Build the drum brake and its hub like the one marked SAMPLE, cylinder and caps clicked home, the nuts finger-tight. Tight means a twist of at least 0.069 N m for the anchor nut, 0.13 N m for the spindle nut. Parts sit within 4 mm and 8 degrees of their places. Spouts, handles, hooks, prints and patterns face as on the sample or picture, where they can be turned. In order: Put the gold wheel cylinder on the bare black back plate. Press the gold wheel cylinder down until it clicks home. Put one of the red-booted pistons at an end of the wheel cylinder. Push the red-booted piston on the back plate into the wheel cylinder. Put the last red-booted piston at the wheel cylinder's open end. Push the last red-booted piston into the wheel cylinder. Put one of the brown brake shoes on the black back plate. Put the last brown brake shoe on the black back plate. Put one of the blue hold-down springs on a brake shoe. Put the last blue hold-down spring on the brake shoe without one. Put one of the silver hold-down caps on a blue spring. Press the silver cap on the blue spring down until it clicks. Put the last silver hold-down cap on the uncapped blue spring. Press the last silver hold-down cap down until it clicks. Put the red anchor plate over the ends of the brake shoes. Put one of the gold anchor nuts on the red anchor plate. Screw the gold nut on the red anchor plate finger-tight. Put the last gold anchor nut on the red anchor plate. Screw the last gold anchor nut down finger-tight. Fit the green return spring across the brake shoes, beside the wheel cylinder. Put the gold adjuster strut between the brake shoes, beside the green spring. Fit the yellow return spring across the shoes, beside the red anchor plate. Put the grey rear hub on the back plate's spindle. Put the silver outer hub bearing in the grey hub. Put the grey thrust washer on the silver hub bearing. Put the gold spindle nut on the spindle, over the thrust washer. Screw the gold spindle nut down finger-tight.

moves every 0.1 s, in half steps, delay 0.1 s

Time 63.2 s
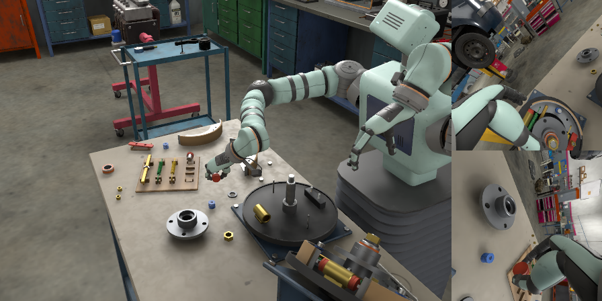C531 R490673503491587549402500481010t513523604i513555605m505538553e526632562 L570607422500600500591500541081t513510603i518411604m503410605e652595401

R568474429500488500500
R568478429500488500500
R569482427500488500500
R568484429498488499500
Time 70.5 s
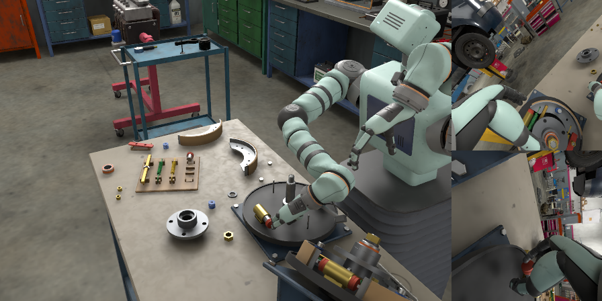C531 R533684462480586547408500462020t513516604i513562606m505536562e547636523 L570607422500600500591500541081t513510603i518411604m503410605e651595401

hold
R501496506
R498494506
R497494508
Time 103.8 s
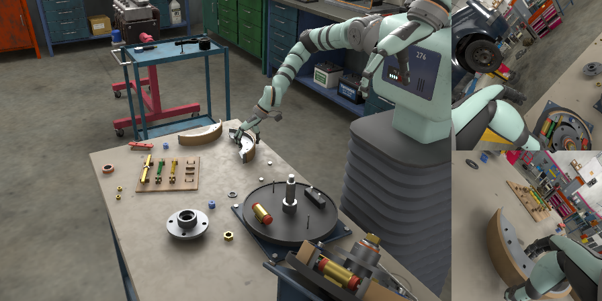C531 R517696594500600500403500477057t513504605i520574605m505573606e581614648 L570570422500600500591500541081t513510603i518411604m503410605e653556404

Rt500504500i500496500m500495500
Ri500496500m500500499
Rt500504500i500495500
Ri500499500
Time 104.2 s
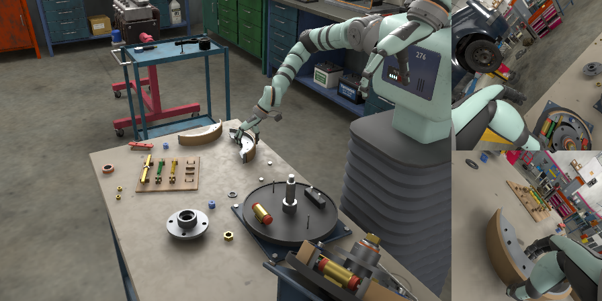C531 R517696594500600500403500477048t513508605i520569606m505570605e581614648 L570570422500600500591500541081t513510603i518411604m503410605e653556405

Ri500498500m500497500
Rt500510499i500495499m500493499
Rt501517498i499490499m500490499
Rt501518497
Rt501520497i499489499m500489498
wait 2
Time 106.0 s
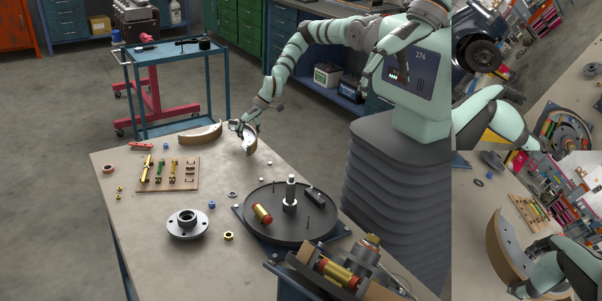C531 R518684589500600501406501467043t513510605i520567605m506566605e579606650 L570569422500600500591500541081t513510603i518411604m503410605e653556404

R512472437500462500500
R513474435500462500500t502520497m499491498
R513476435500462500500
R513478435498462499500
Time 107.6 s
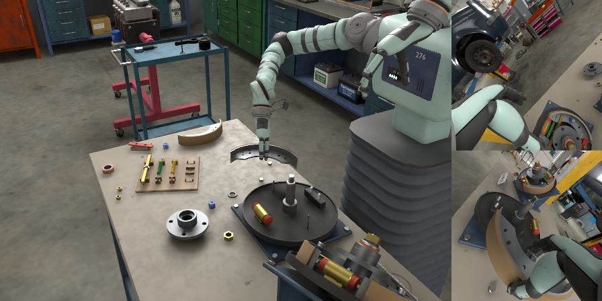C531 R527671533500600502491502400043t513510605i520567605m505566605e551610624 L570570422500600500591500541081t513510603i518411604m503410605e654556405

R512486437499464502500
R514488438500464500500
R514488438500464500500
R513492440500464500500
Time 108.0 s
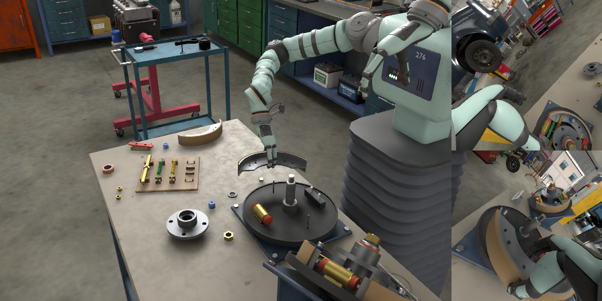C531 R529670519500600501519501402043t513510605i520567605m505566605e545613611 L570570422500600500591500541081t513510603i518411604m503410605e654556405

R512504444500466500500
R510514453497470500500
R508522473497484500500
R503526492499496502500
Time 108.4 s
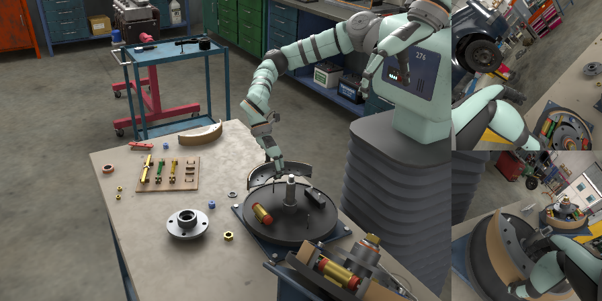C531 R531673507500600501542501409043t513510605i520567605m505566605e541617596 L570570422500600500591500541081t513510603i518411604m503410605e654556405

R502514504
R502500504
R502494504500500500500
R502494501
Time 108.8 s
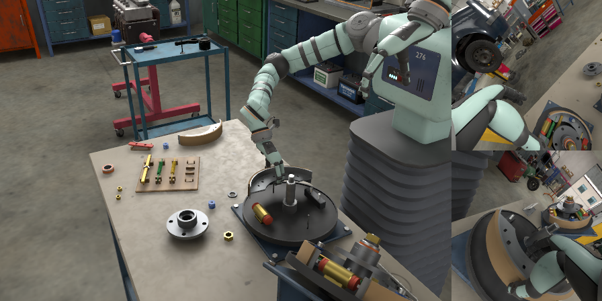C531 R531676507500600501542501409043t513510605i520567605m505566605e542620595 L570570422500600500591500541081t513510603i518411604m503410605e654556405

hold
hold
R502494501505498496500
R502494501508496493500
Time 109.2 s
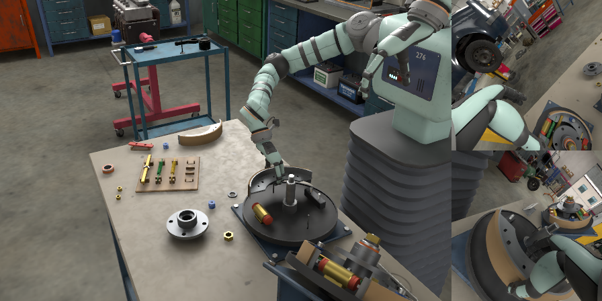C531 R531676507500600502542501409043t513510605i520567605m505566605e542620594 L570570422500600500591500541081t513510603i518411604m503410605e654556405

R503498500
R503502500501500498500
R502504501
R502506501
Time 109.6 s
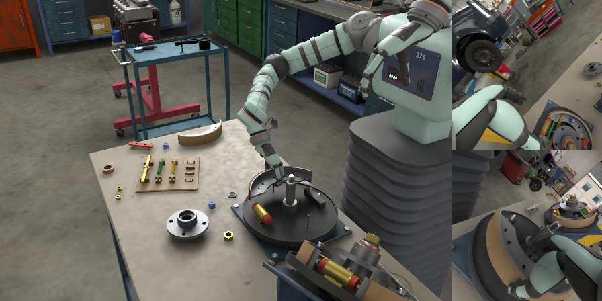C531 R532677507503600505544503410043t513510605i520567605m505566605e542619592 L570570422500600500591500541081t513510603i518411604m503410605e654556405

R502506501
R502492501
hold
hold
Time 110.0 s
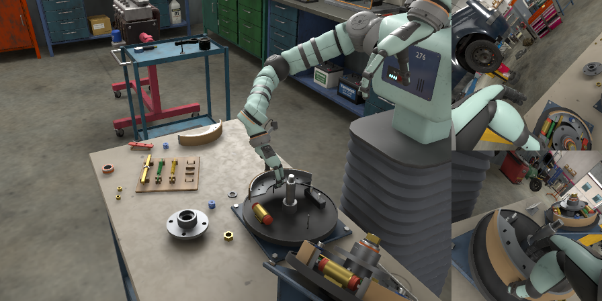C531 R531678507503600505544503410043t513510605i520567605m505565605e542620591 L570570422500600500591500541081t513510603i518411604m503410605e654556404

R503494502
Rt500520497i500490499
hold
hold
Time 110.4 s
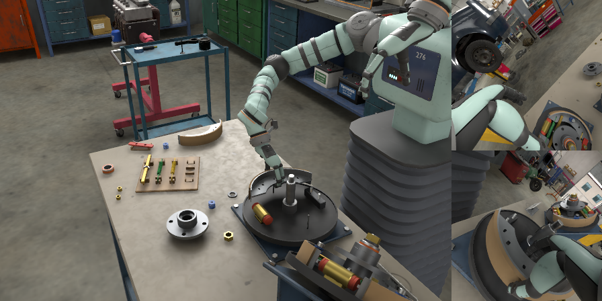C531 R532678507503600505544503410043t513511605i520567605m505565605e542620592 L570570422500600500591500541081t513510603i518411604m503410605e654556404

R500490503
R500486503
R502486501
hold
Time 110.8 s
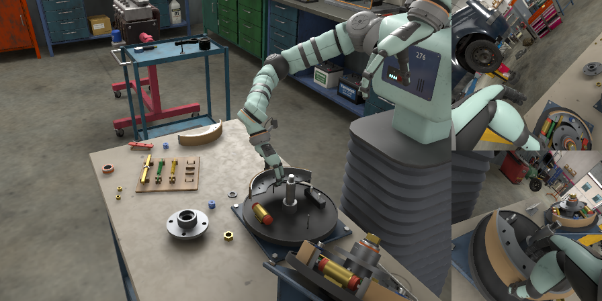C531 R531677507503600505544503410043t512511605i520567605m505565605e542620592 L570570422500600500591500541081t513510603i518411604m503410605e654556404

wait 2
Rt502520497
hold
R503496502
hold
R502494501
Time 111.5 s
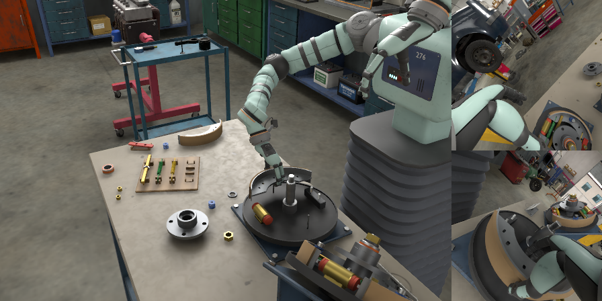C531 R531677507503600505544503410043t512511605i520567605m505565605e542619592 L570570422500600500591500541081t513510603i518411604m503410605e654556404

hold
Rt503520497
R502494501501502498500
R502494501504504498500
R502496501505504496500
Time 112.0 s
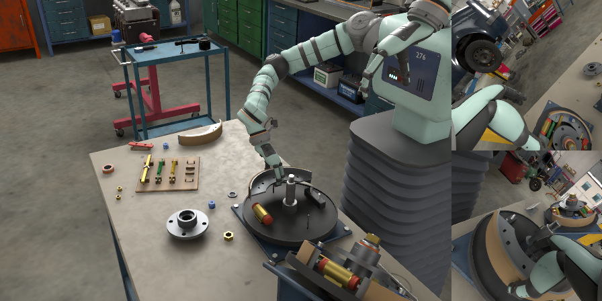C531 R531677507504600506543504410043t513511605i520567606m505565605e542619592 L570570422500600500591500541081t513510603i518411604m503410605e654556404

R502500501
R503502502
R503504502
R503504502
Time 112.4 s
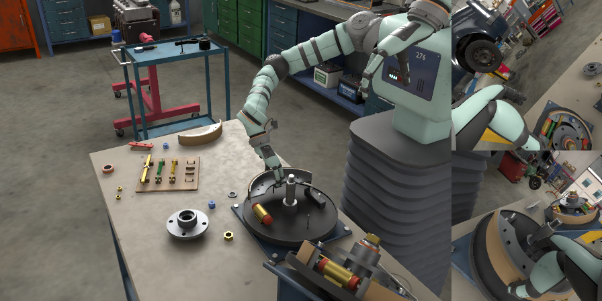C531 R531679507506600508542505409043t513511605i520567606m505565605e542619591 L570570422500600500591500541081t513510603i518411604m503410605e654556405

R502504501
R502504501
R502504501
R502502501
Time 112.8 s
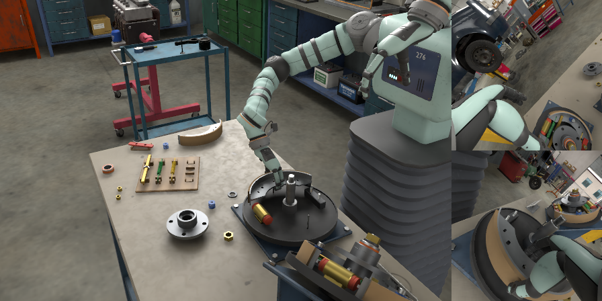C531 R531681507506600508542505409043t513511605i520567606m505565605e542621590 L570570422500600500591500541081t513510603i518411604m503410605e654556404

R502502501
R503504502
R503504502
R502504501
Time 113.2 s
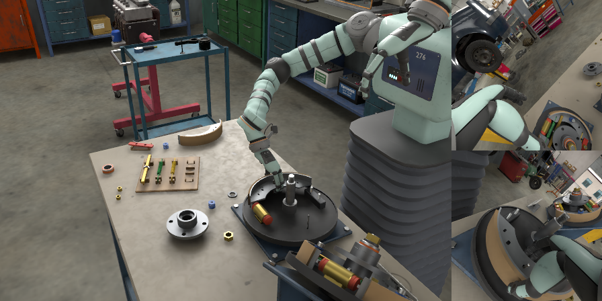C531 R532683507505600508542505409043t513511605i520567606m505565605e543622590 L570570422500600500591500541081t513510603i518411604m503410605e654556404

R502504501
R502504501
R503502502
R503502502
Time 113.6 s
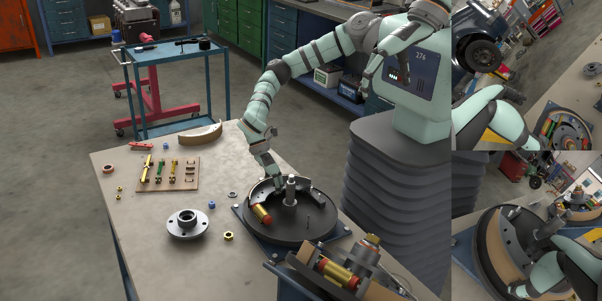C531 R531685507506600508542505409042t513511605i520567606m505565605e543623589 L570570422500600500591500541081t513510603i518411604m503410605e654556404

hold
R502494501
hold
hold
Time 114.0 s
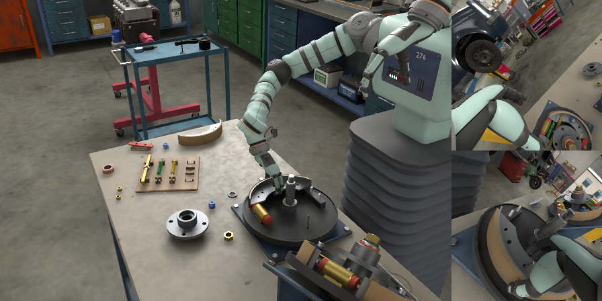C531 R532686507506600508542505409041t514511605i520566605m505564605e543624589 L570570422500600500591500541081t513510603i518411604m503410605e654556405

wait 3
Rt501518497
R502498501t500509499i500496499m500497499
Rt500499500i500501500m500500501
Rm500501500
Rt500499500i500502500m500502500
Rt500499500i500502500m500502499
Rt500497500i500503500m500503500
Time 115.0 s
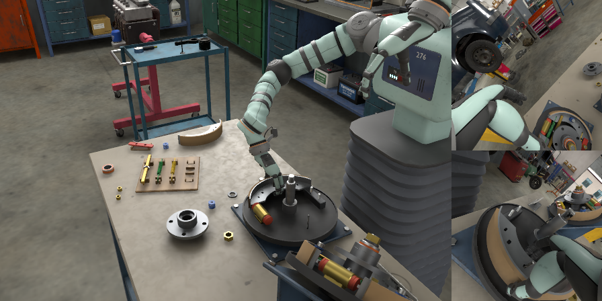C531 R532686507505600508542505409045t513509605i520568605m505565605e543624589 L570570422500600500591500541081t513510603i518411604m503410605e654556404

Rt500492499i500508500m500510500
Rt500490499i500510500m500513500
Rm500510500
hold
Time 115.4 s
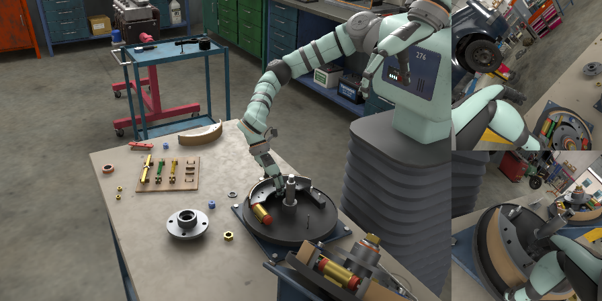C531 R532686507505600508542505409063t513501604i520578606m505577605e543624589 L570570422500600500591500541081t513510603i518411604m503410605e654556404

hold
Rt499500500
R502486501
R502470501
R502452501
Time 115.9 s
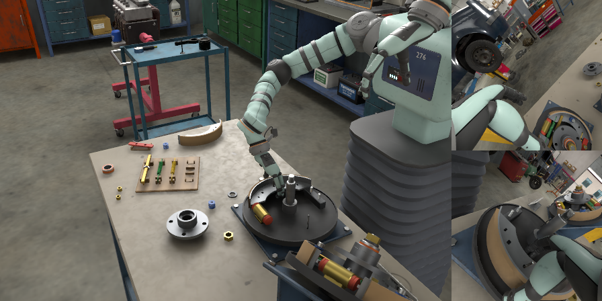C531 R531685507505600508542505409068t513499604i520579605m505579605e543623589 L570570422500600500591500541081t513510603i518411604m503410605e654556404

R502434501
R502436501
R503452502
R502472501
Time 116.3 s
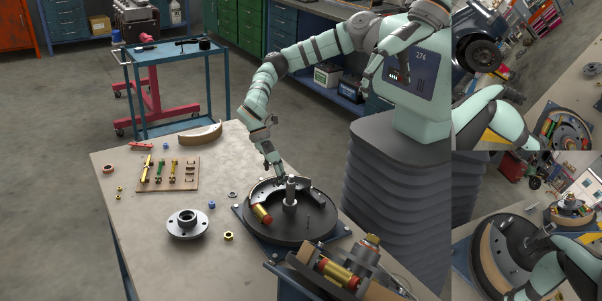C531 R531673507505600508541505409068t512499604i520579605m505579605e541617591 L570570422500600500591500541081t513510603i518411604m503410605e654556404

R500488503
hold
R502496501
hold
B501495505
